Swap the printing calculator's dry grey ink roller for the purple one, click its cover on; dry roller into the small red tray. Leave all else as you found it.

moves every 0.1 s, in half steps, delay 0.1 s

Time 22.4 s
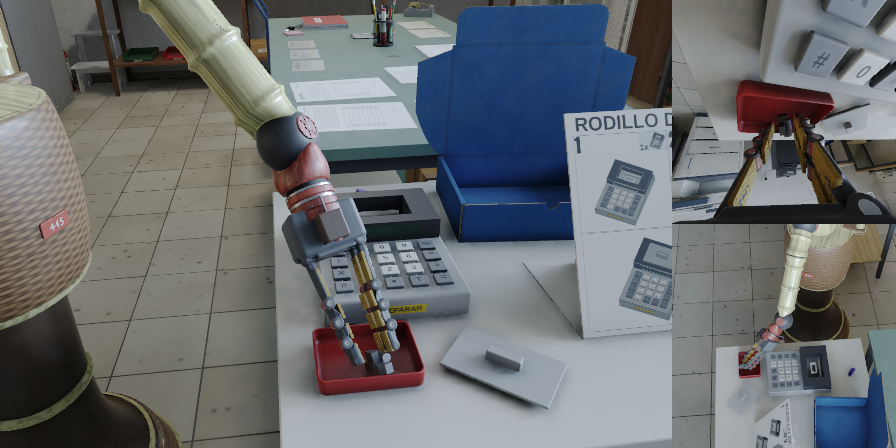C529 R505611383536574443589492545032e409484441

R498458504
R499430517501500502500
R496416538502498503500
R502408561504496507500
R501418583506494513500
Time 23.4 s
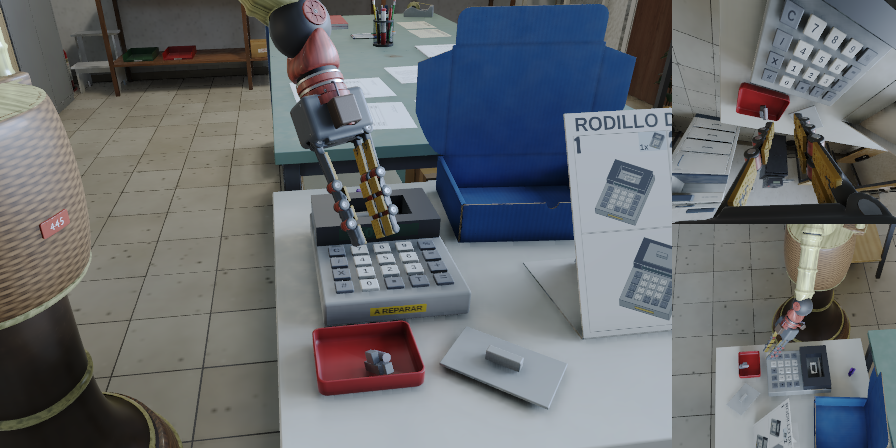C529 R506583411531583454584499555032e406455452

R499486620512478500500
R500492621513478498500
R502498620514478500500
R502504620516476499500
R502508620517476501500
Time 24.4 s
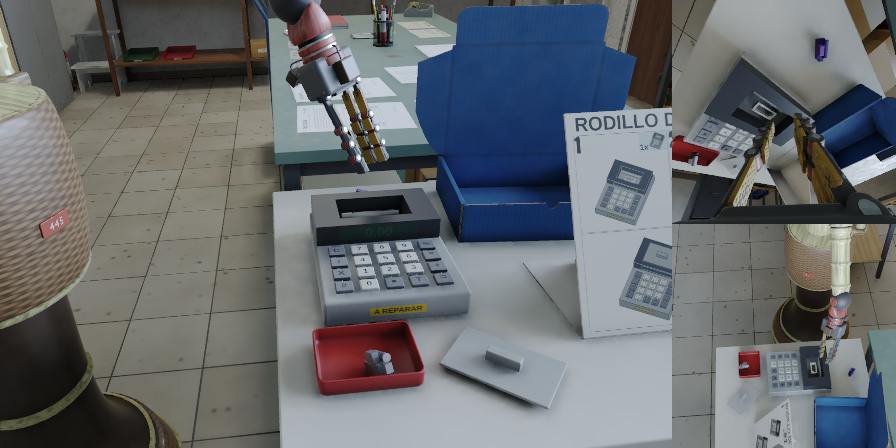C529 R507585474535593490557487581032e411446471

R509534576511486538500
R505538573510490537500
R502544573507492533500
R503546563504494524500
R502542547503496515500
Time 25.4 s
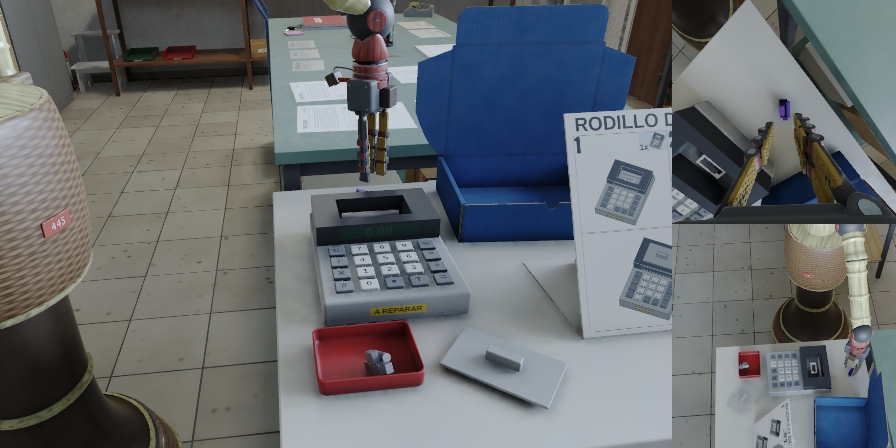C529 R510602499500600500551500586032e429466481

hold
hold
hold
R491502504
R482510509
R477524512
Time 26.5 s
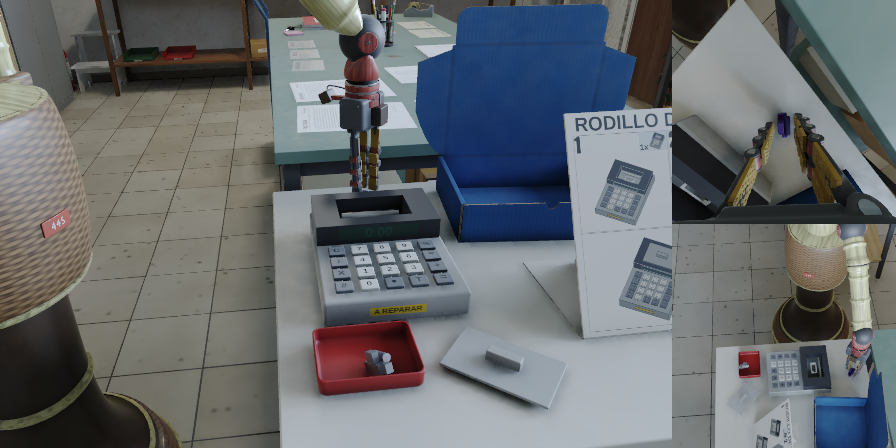C529 R506612502500600500551500586032e430470483

R496502498
hold
hold
R499496498500500500468
hold
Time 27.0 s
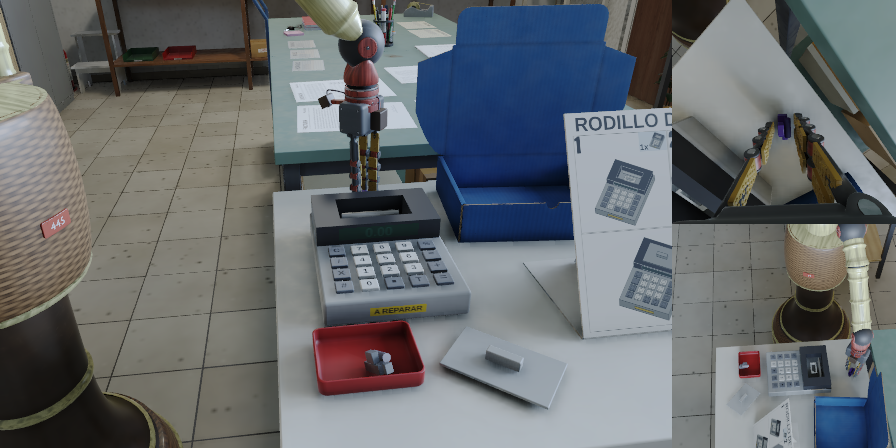C529 R506613502500600500551500586032e430472483

hold
hold
hold
hold
hold
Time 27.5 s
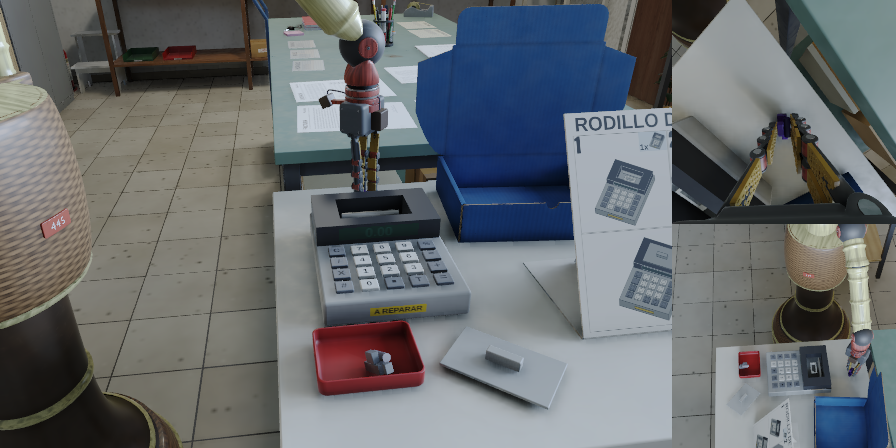C529 R506613502500600500551500586021e430472483

hold
hold
hold
hold
hold
R496480498
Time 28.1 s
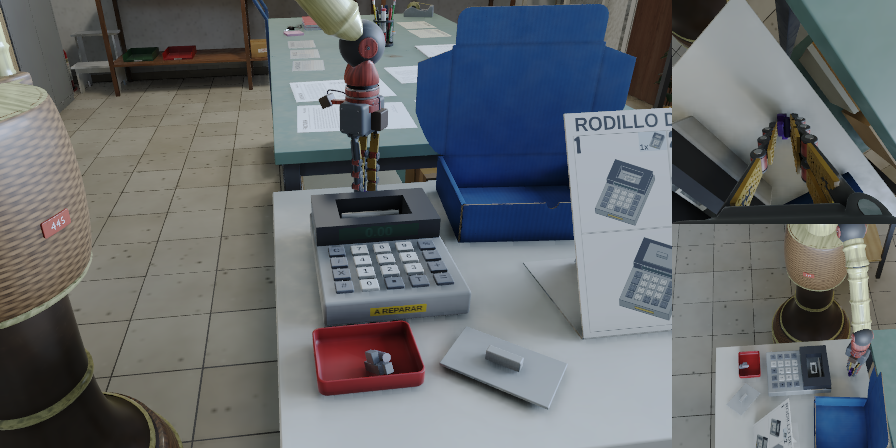C529 R506613502500600500551500586020e430472483

R497462492500498500500
R500436481500490500500
R498420468500480500500
R500408457500472500500
R498412446500464500500
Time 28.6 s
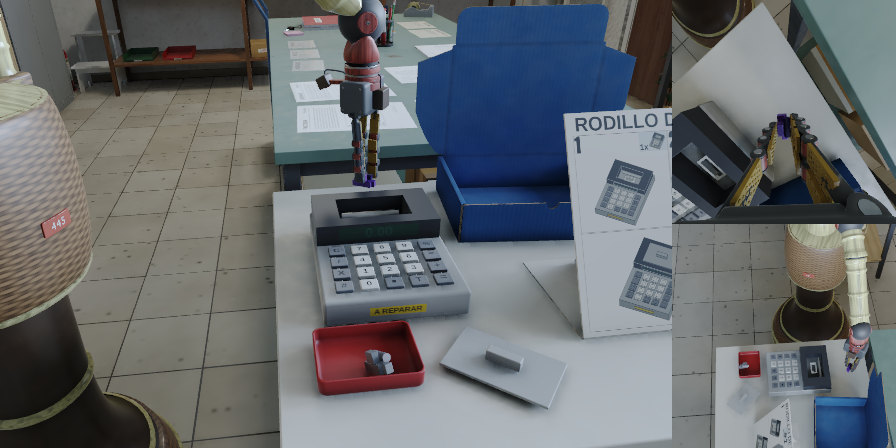C529 R506600498501600500542500591020e427464481

R501426432501462502500
R503444420499460503500
R504468407498460501500
R503486402497462499500
R502502403500464500500
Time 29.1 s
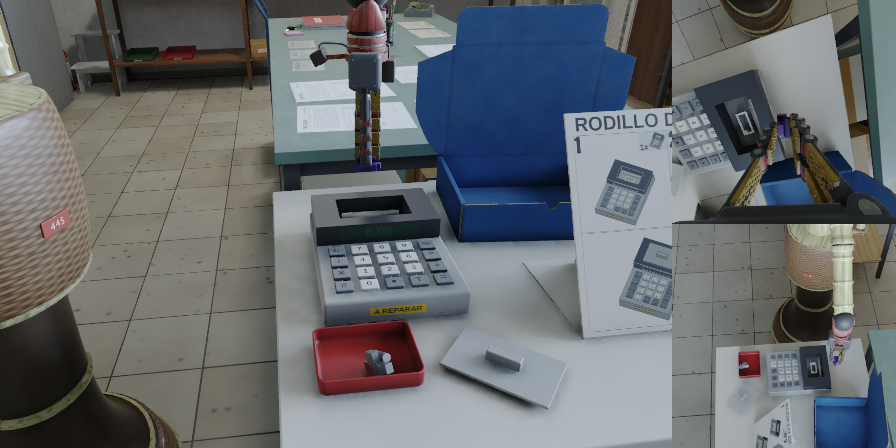C529 R507586478500600501509499600020e423453470

R500510412500468500500
R499518429499478498500
R499520448497488499500
R498516468
R501510483
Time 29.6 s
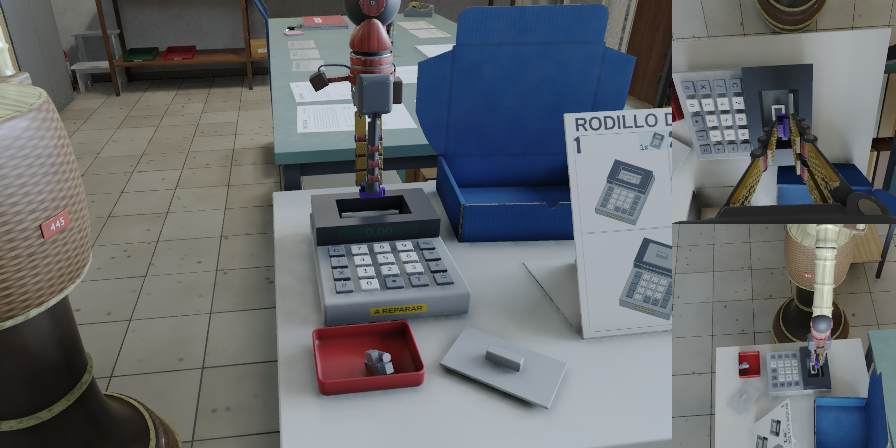C529 R508591460499600501488499599020e425455460

R500502493499500498500
hold
R496496498
hold
hold
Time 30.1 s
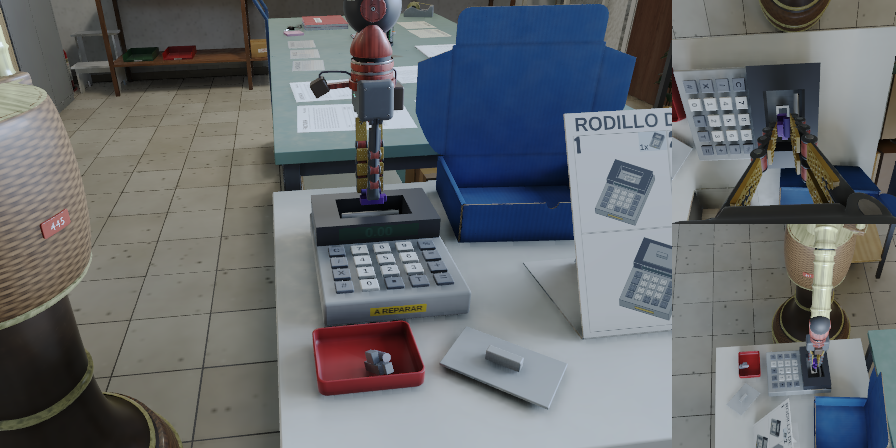C529 R509592458500600500488500599020e426456459

hold
R496508498507498496500
R496520498512498492500
R495530496513498494500
R496528498511500495500
R496524498508500497500
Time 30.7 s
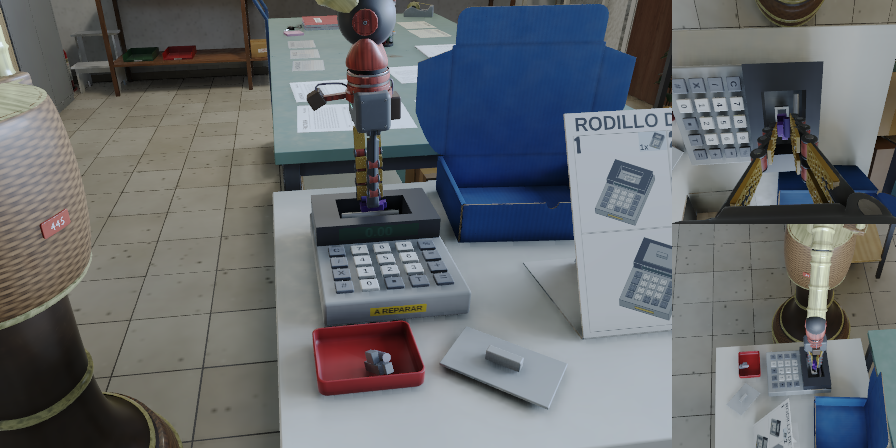C529 R508597458503600507487493599020e426459456

R496516498
R497510499502500499500
R497504499
R493500497
R492498495501500502500
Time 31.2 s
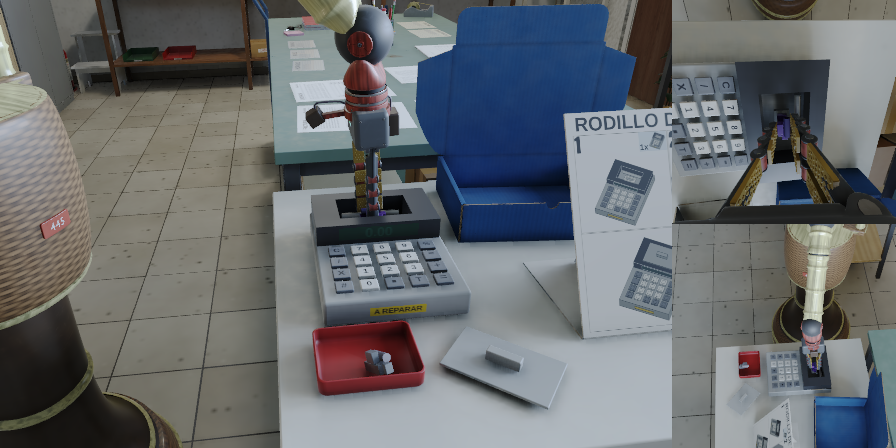C529 R508601458504599510487491599020e427460455

R492498495501500504500
R493498493498500508500
R495498492495498508500
R495498492494498506500
R496500493491500501500
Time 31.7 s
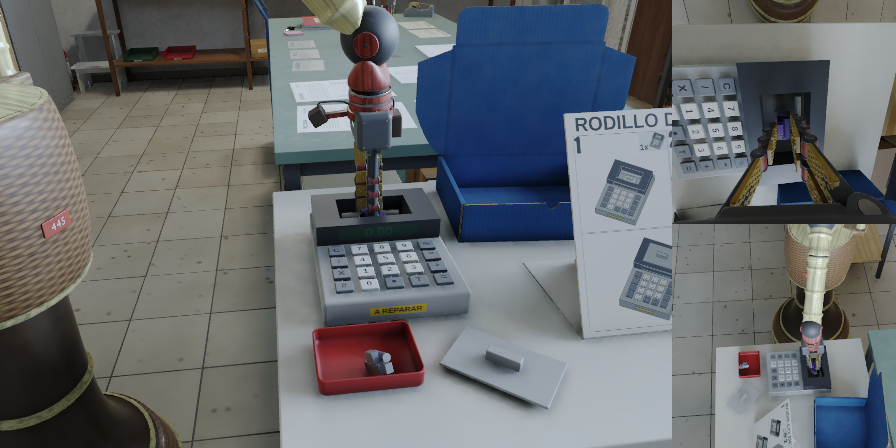C529 R508601458501600510487490599020e428462455

R497502495488500500500
R496504498487498499500
R497508499490498499500
R497510499
R496508498
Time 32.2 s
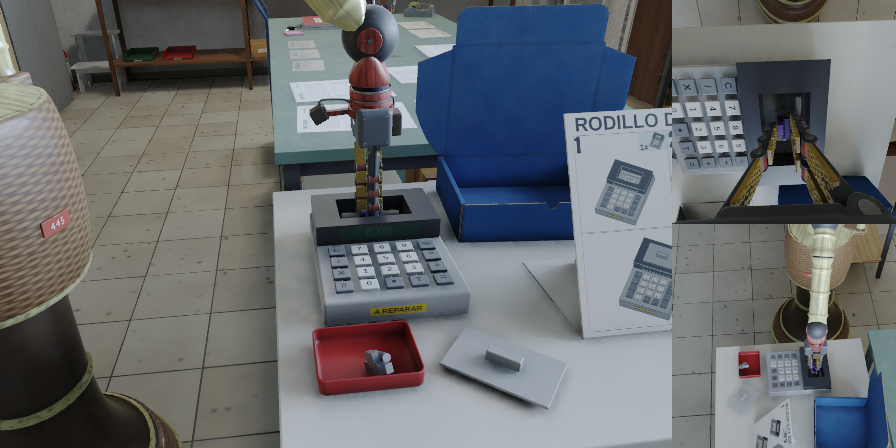C529 R508602458501600502487498599020e429462458

R496504498
hold
hold
R496498498498500501510
R496496498500500500511
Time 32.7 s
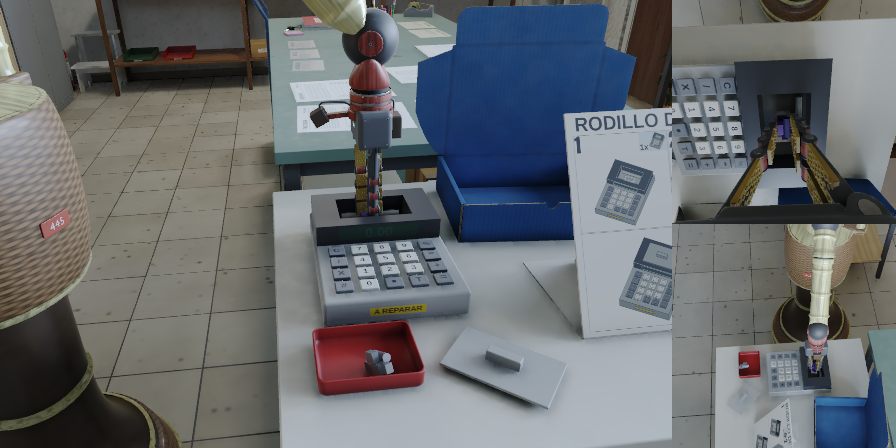C529 R508603458500600501487499599020e429463458

hold
hold
hold
R499494498
hold
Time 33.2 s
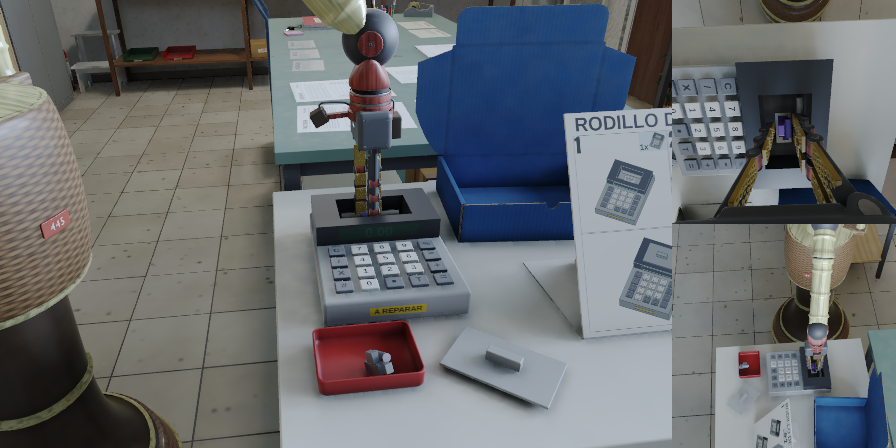C529 R508603458500600501487499599031e429463458

hold
hold
R497480499
R498460497
R504444488498498497500
R506442472497492495500
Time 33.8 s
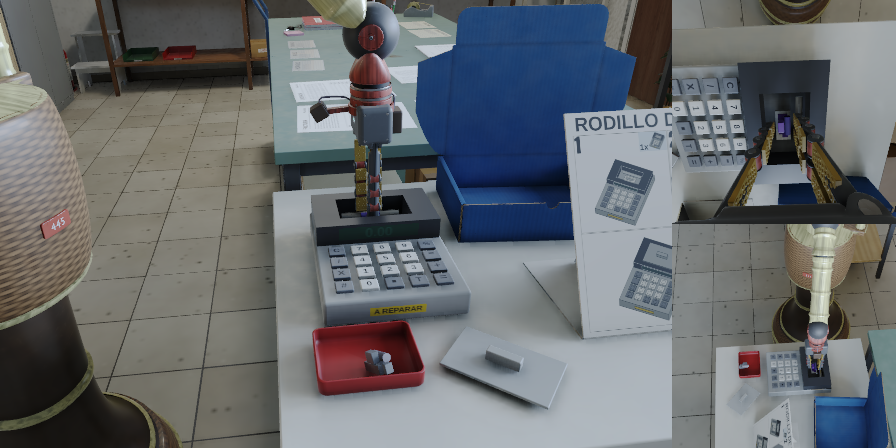C529 R509600458500600501487499599031e428460458

R518450450494476483500
R526462433488460474500
R525476429481446474500
R526482433477438479500
R526490438475434490500
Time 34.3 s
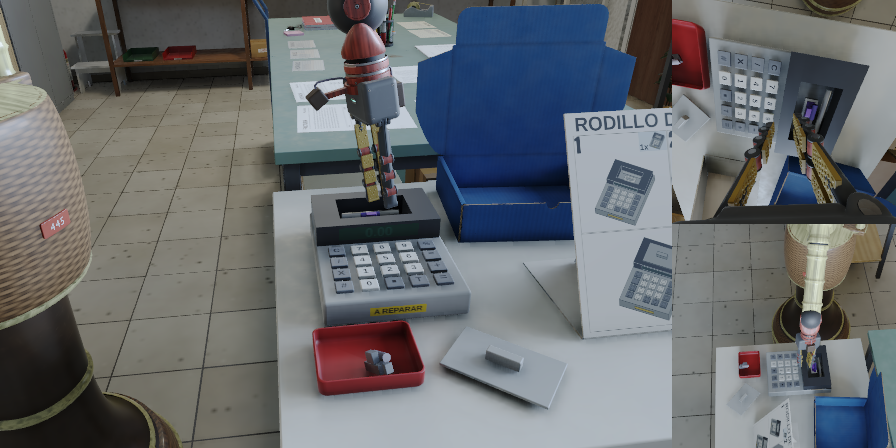C529 R514589446516599496462510592031e422452454

R529492438473434499500
R531492437472434504500
R527496435472434504500
R525494436469436501500
R523496437469436496500
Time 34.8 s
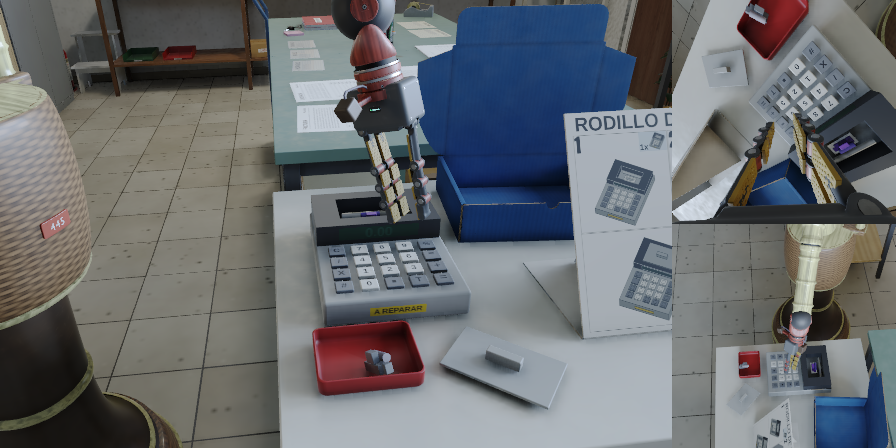C529 R523588428525596485415529545031e424455448

R525496439468436495500
R522500438466436496500
R525502439462438496500
R523504437460440497500
R526504440458442498500
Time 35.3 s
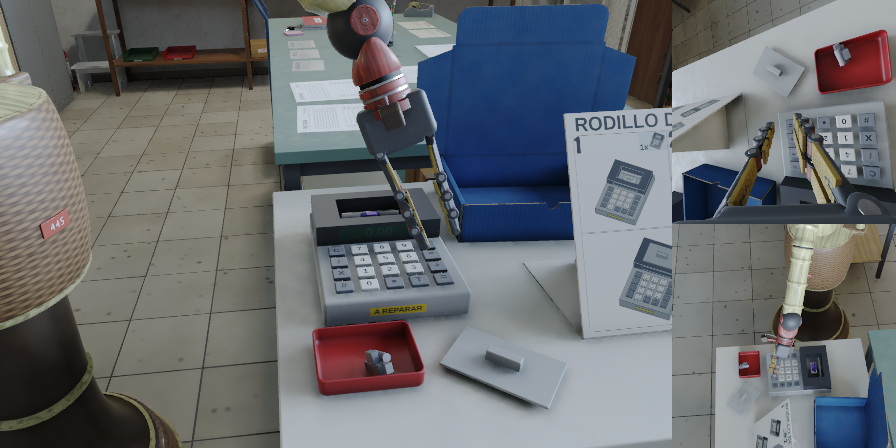C529 R530589412539589475408535482031e424458443

R525504439458442501500
R525508439456444502500
R525510439454446503500
R525518436456450502500
R527522435461458502500
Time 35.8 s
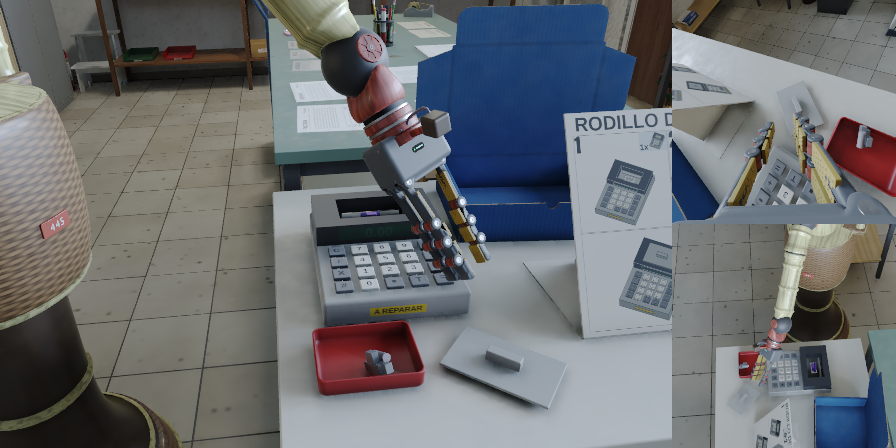C529 R536591398550580467427518434031e424465439

R523528440471470502500
R517528453481482500500
R512520471
R504512483
R500504493
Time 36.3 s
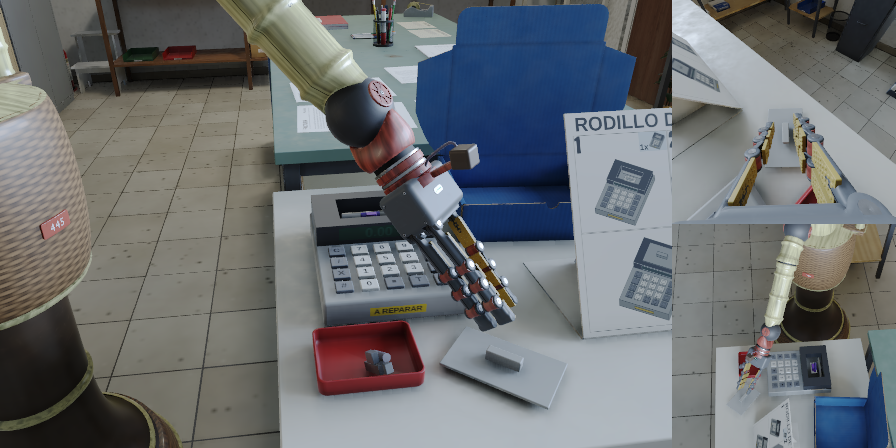C529 R543599384557573463446500416031e425480433

hold
R496498501500500500500
hold
hold
hold
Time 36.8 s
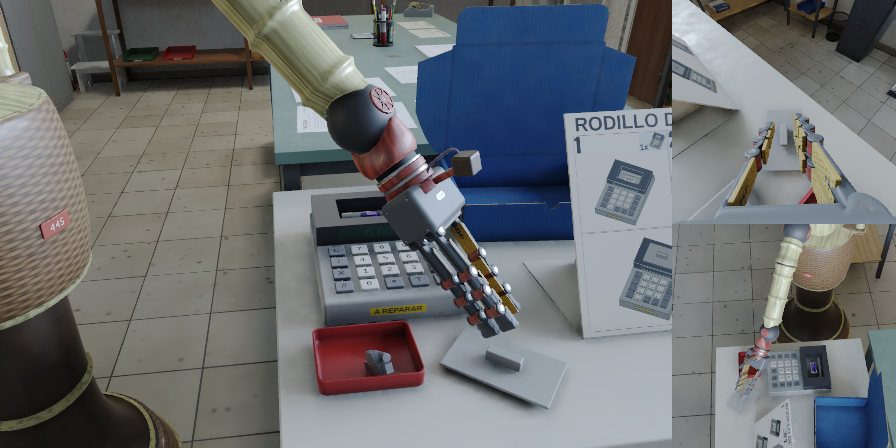C529 R543599384557573463446500416031e425481433

hold
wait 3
R503512498
R510530493500502500500
R510548493
R507550496499502498500
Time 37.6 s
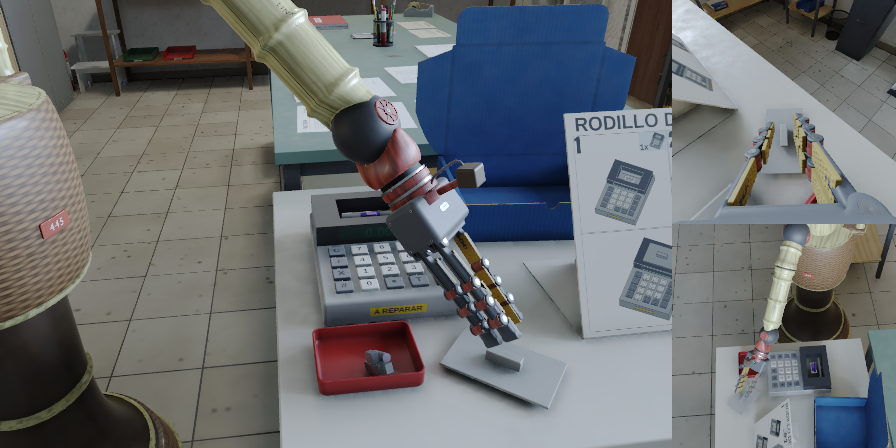C529 R545605383556574463445500416031e428486432

R500538500
R496520501
R496504501
hold
hold
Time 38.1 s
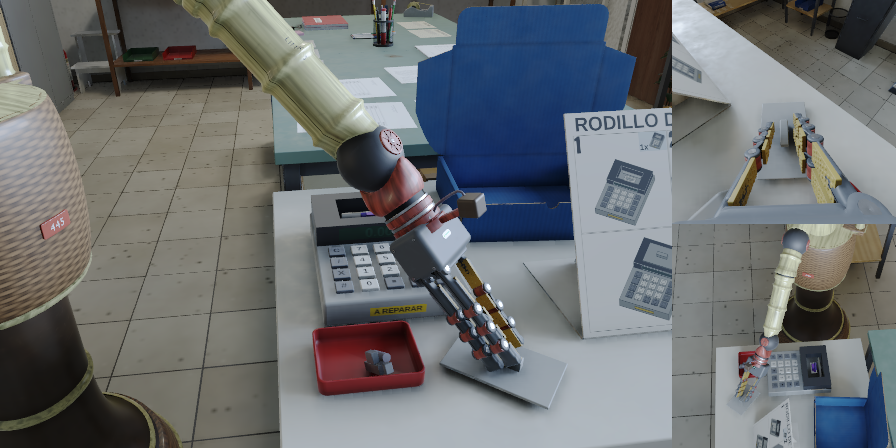C529 R546611383557573462445500417031e428493432

R497498499500500500469
hold
R496496501
hold
hold
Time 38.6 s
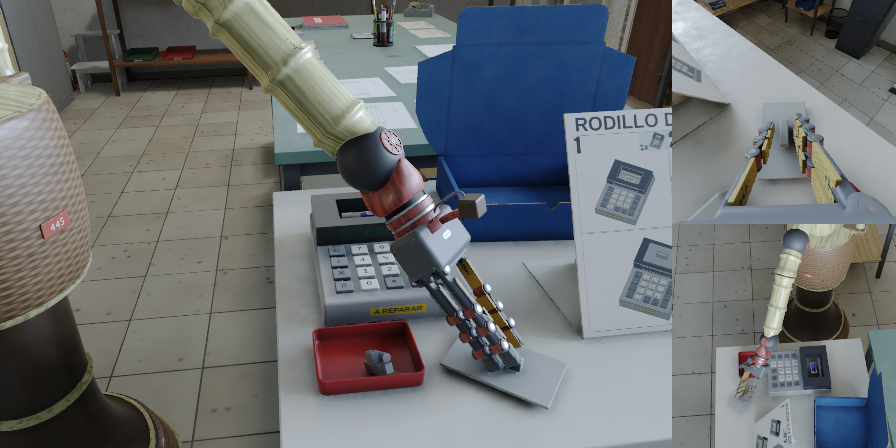C529 R546611383557573462445500417029e428493432

hold
hold
hold
hold
hold
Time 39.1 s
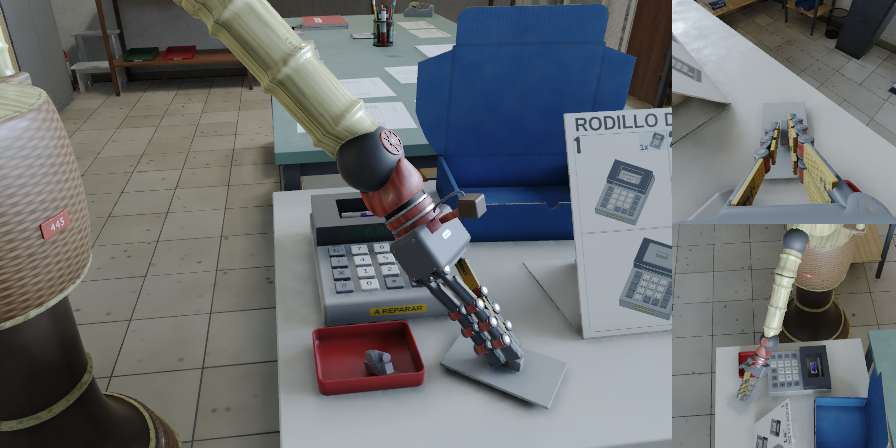C529 R546611383557573462445500417013e428493432

hold
hold
R495482503
R493464507502498499500
R489438519504494499500
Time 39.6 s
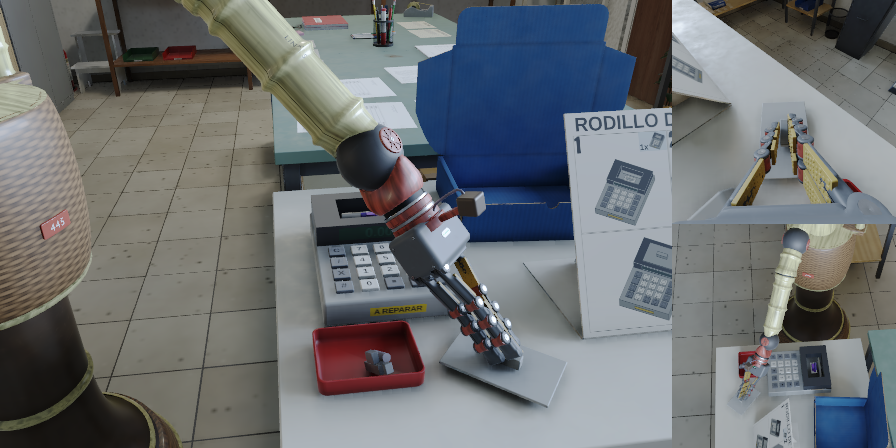C529 R545609383557573463445500416013e427490433

R480422532507490500500
R469416548511482498500
R460420564513472498500
R455434577511468498500
R454446587507468500500
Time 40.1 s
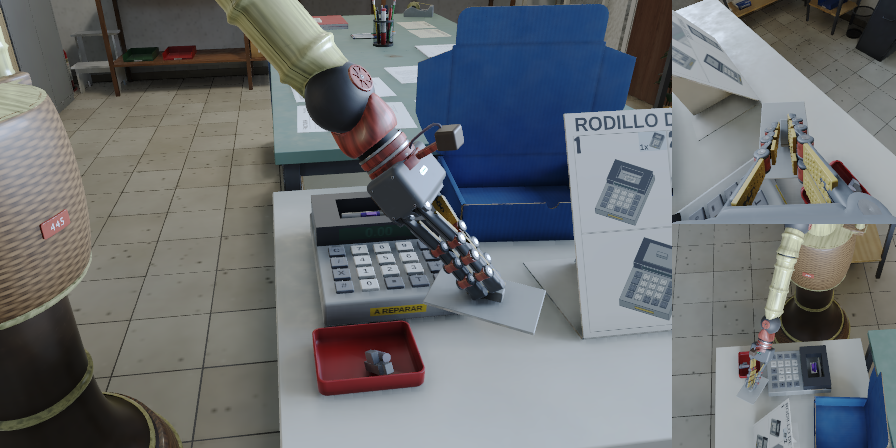C529 R538590396564574479461508408013e418468434

R450464595503468501500
R450472599500468500500
R447486601499468498500
R448492603498468497500
R448498603497468495500e462498530
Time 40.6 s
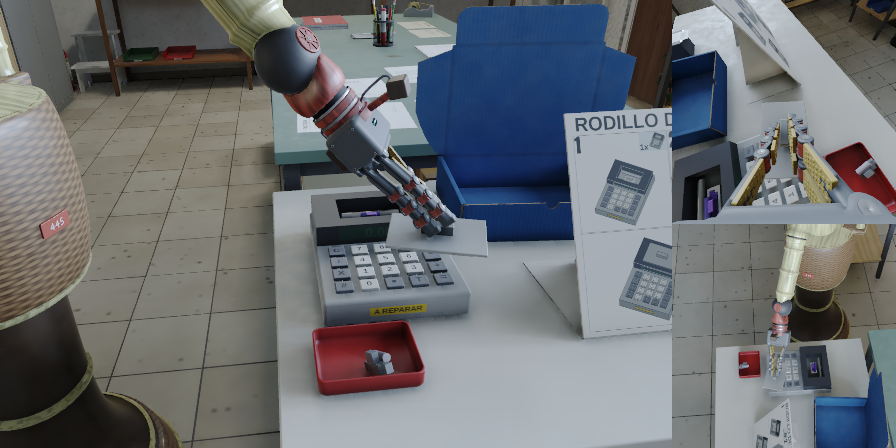C529 R525584422568573497487507401013e404461443

R448500600495470496500
R450504599491474497500
R453504597488476496500
R459504584488484496500
R468504564491490497500e471516529
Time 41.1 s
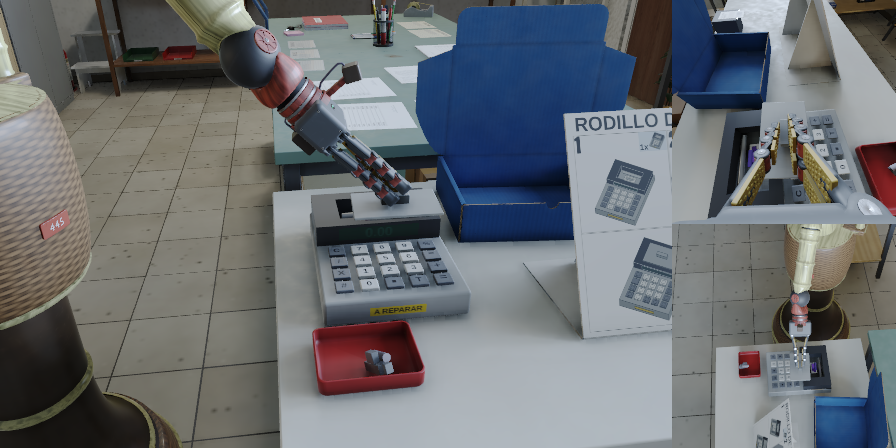C529 R514585446570571505509498400013e389464453

R473506551492494498500e489504524
R477508546494494499500e500498522
R478512543496496501500
R481510534497498499500
R487508520
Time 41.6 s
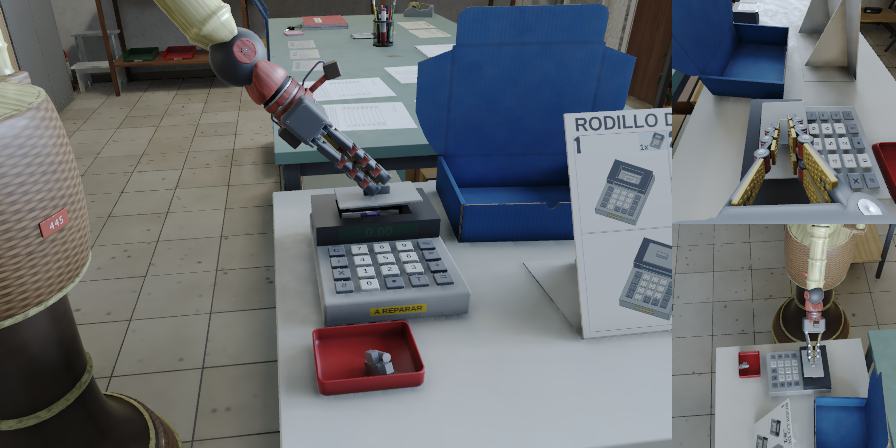C529 R509588457571571504512493401013e386464457

R484514508
hold
hold
hold
hold
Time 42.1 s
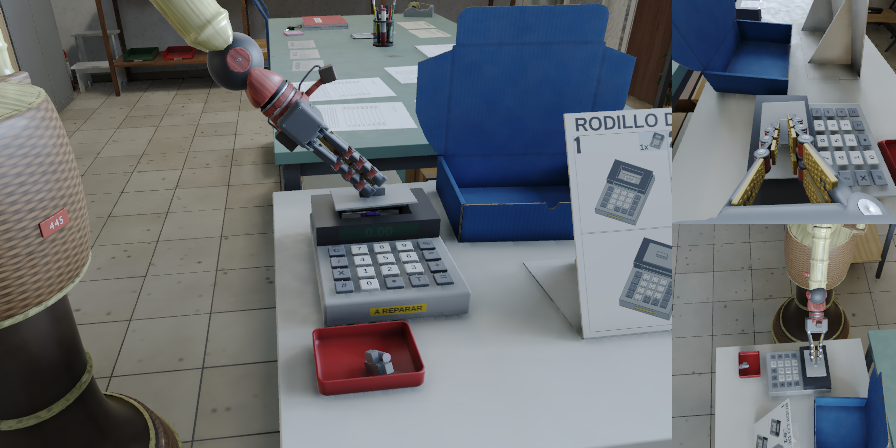C529 R508590459571571504513493401013e386464458

hold
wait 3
R499494498
hold
hold
hold
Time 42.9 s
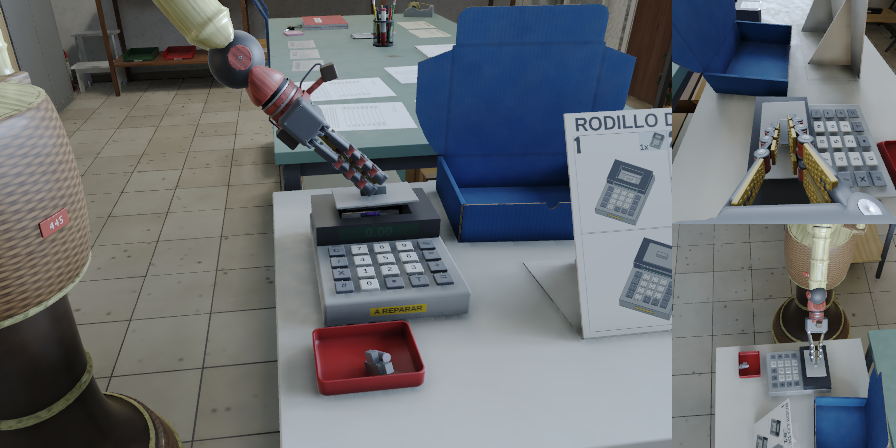C529 R508589459571571504513493401013e387464458

R499504498501500497500
R499510498
R499512498
R499506498
R496504498
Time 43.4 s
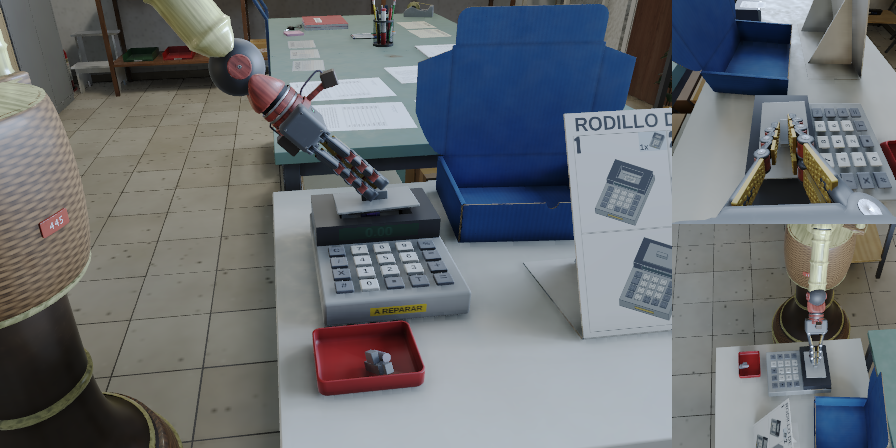C529 R508592459571570504512493401013e388466458

R494500499
R492496498
R488496500
R491496501499500503500
R495498503499500506500
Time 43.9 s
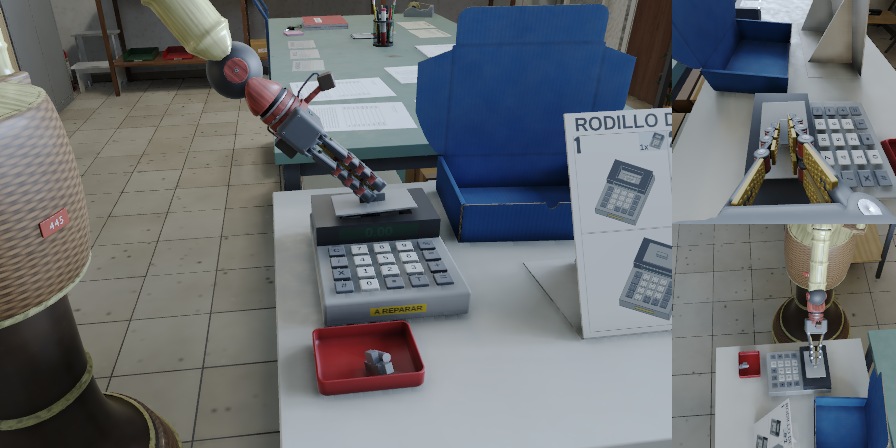C529 R507592459571570504512493401013e388465458

R496500505500500507500
R499500506
R499500503503500501500
R498498501507500500500
R499502498510502501500
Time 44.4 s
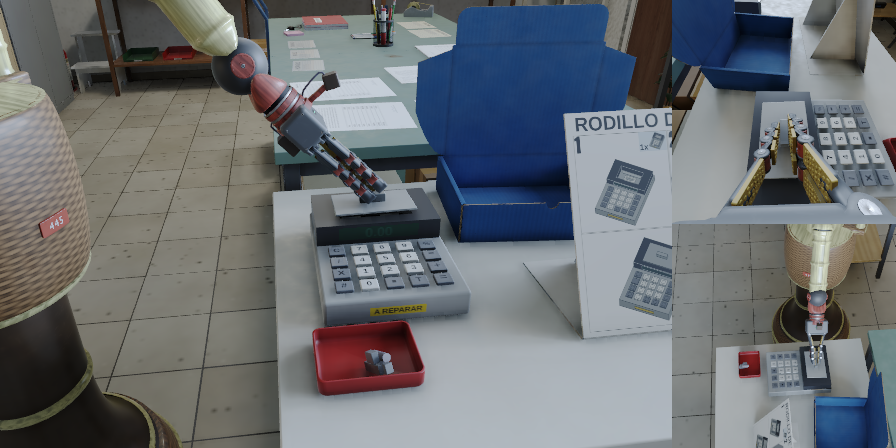C529 R508593459569572504513494401013e390464458

R499502498508502502500
R498504497506500501500
R498504497504500499500
hold
R496502498
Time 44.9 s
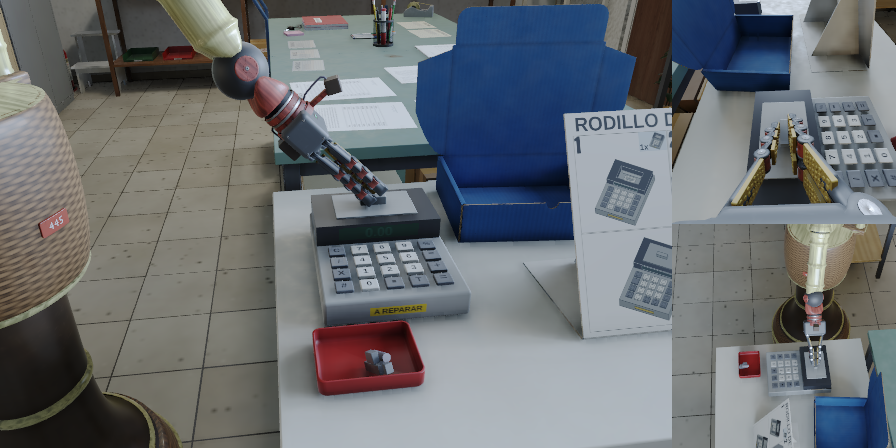C529 R508594459568572508512500401013e396461457

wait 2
R497508499
R497512499
R497518499
R497524499
R497526499
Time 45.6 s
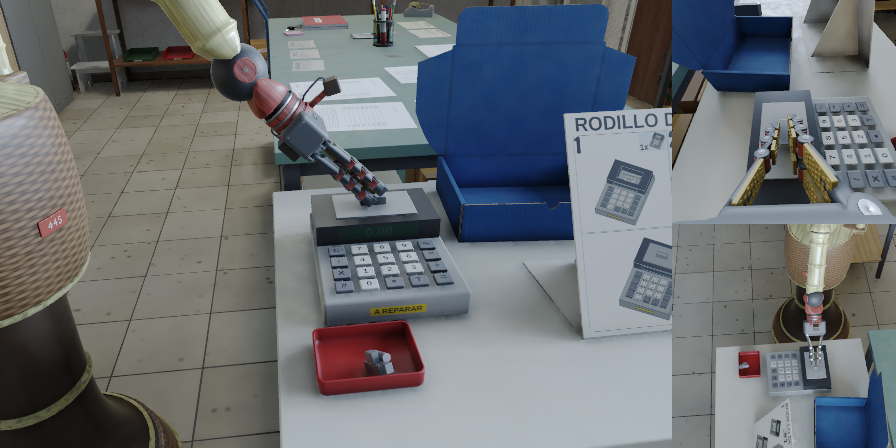C529 R508594459569572508512500401013e396462457

hold
hold
hold
R497516499
R497508499
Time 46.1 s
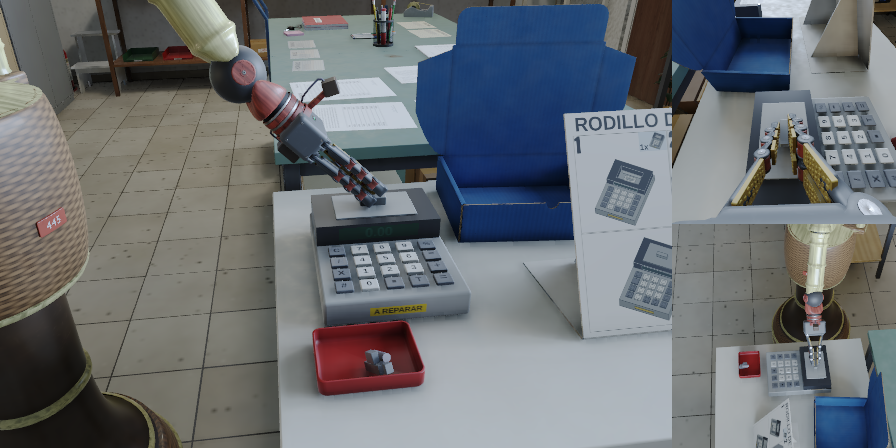C529 R508594459570571508512499401013e396462456

R497502499
R497496499
R497492499
R497490499
hold
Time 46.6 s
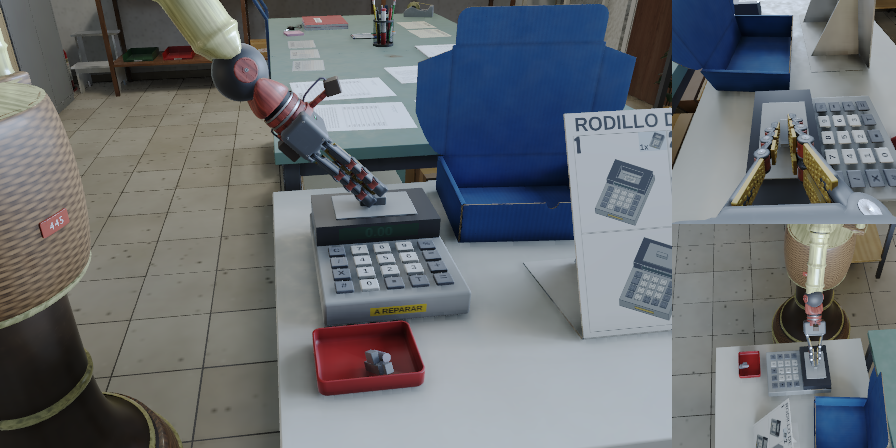C529 R508594459568572508512500401013e395461457

hold
hold
R497492499500500500510
R497494499500500500519
hold
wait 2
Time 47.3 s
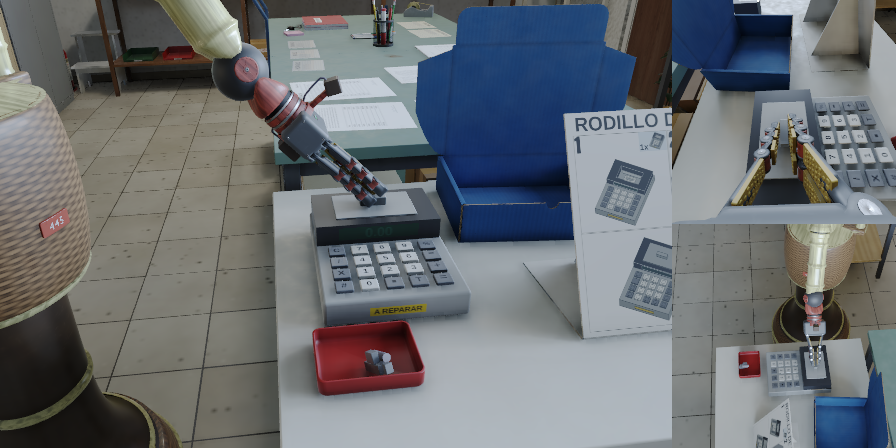C529 R508594459569572508512499401015e395461457

hold
R494502499
hold
hold
hold
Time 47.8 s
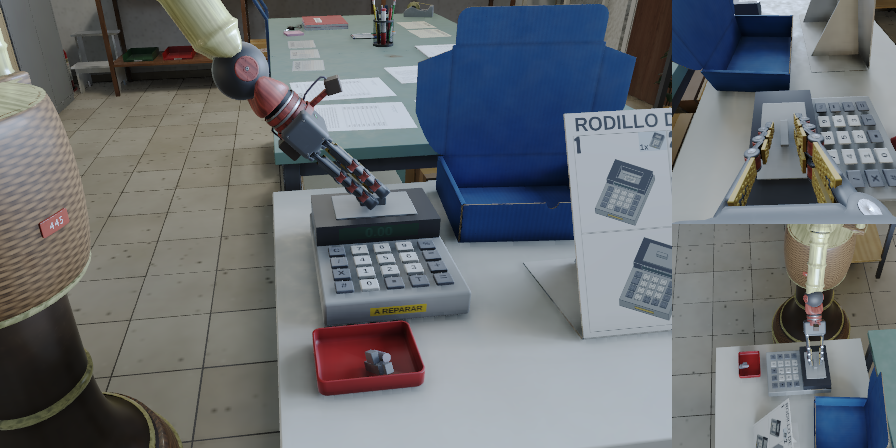C529 R508594459568573508512500401032e396461457

hold
hold
hold
R497498499
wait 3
R496480498
R496466498
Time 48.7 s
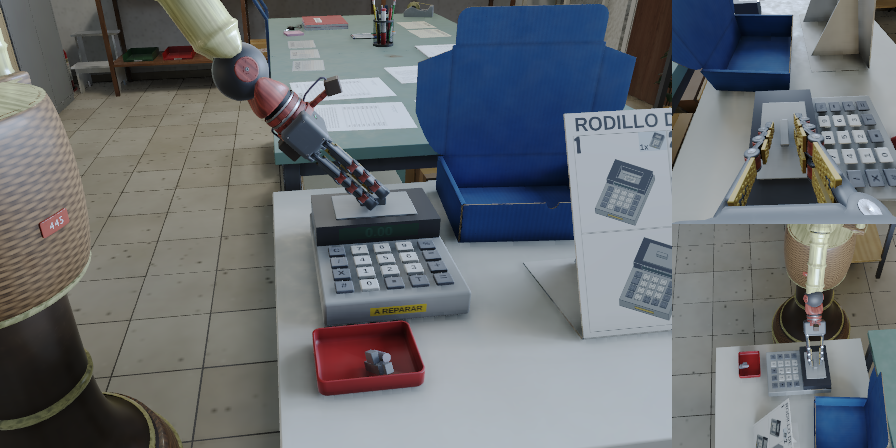C529 R508593459568573508512500401032e395460457

R497458488
R496462472501502502500
R495472441503510505500
R495482415507520510500
R492488393509536518500
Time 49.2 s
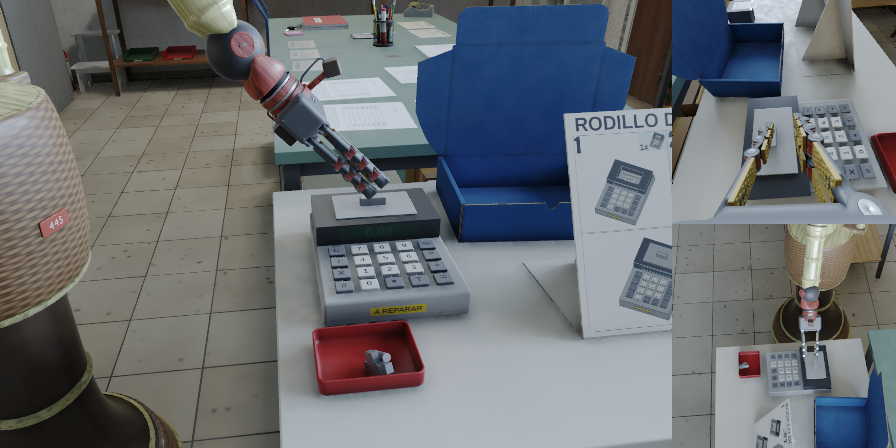C529 R507586451567574506508501400032e395453454

R494490380511552524500
R493492376511562524500
R495496375509566521500
R493502376504568517500
R493510376500568514500
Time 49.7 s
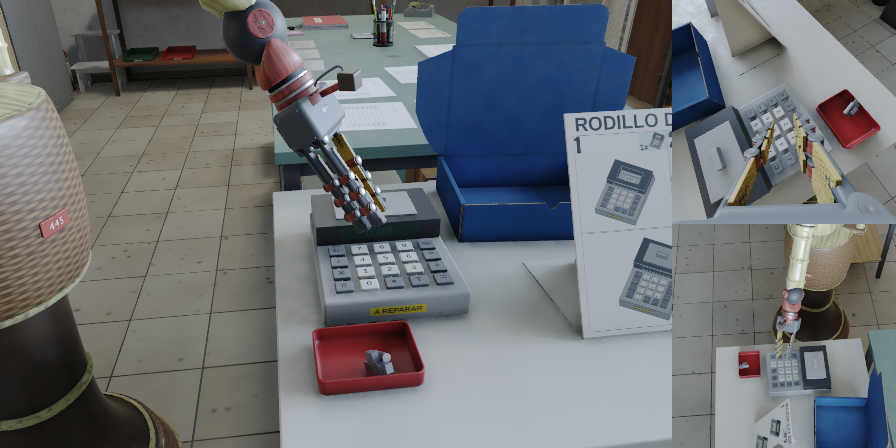C529 R506586417548586482454507411032e405447445

R493520378498568511500
R494532385494568506500
R495544401492556503500
R494548418493542500500
R493542438494528499500
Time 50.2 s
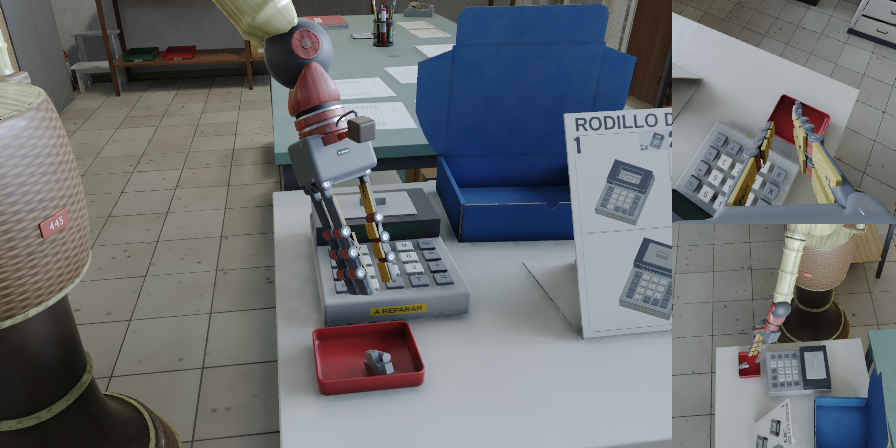C529 R506594392528588461418501443032e409461440

R495534456494516499500
R495522474
R496514486
R498504494
hold
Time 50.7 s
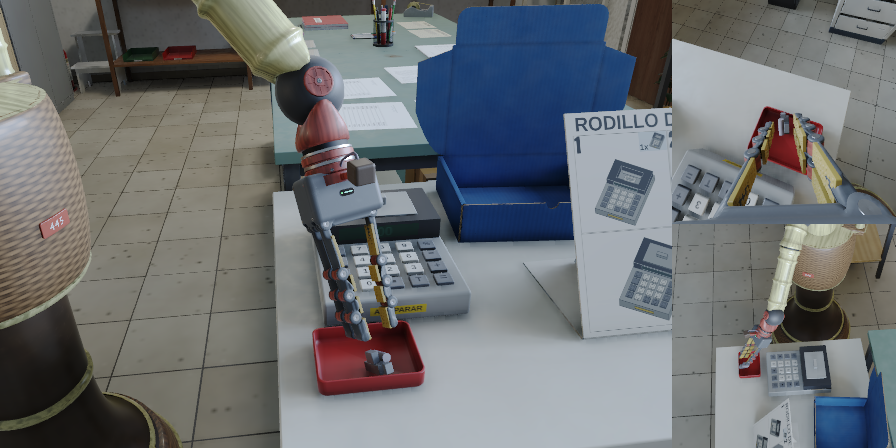C529 R505601383524587456413500452032e413470436

R498498501
hold
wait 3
R499510496
R502524492
R502538492
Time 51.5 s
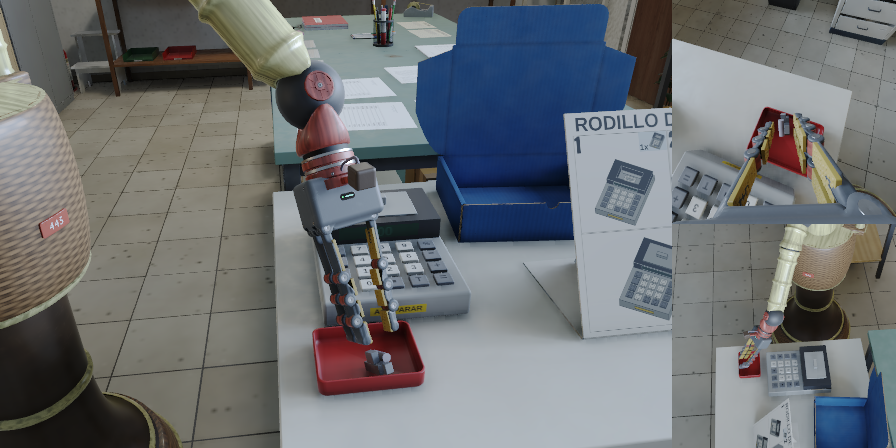C529 R505604382524587456413500452032e414473435

R501538494
R499532498
R497518499
hold
hold
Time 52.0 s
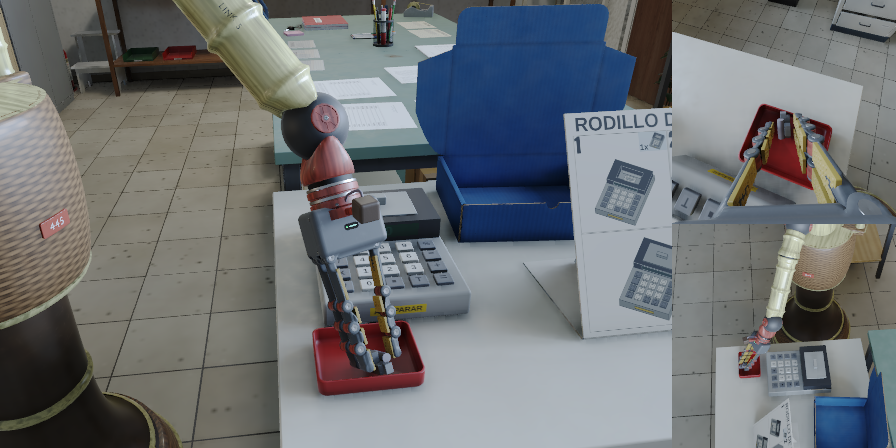C529 R506611381524587456413500452032e416478435

hold
R497498499500498500468
hold
hold
hold
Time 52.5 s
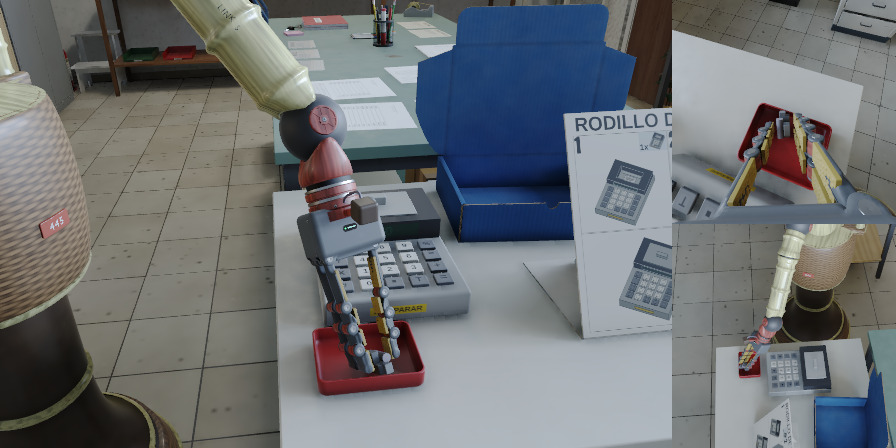C529 R506612381525586456413500451032e416478434

hold
R498496501
hold
hold
R497496499
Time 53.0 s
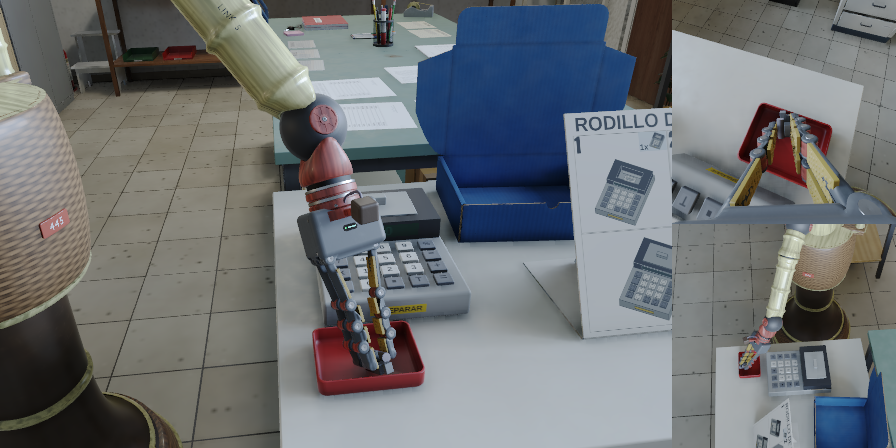C529 R506611381525586456413500451020e416478435

hold
hold
hold
R495496503
R494496506503500501500
R494494509509500503500e509502492
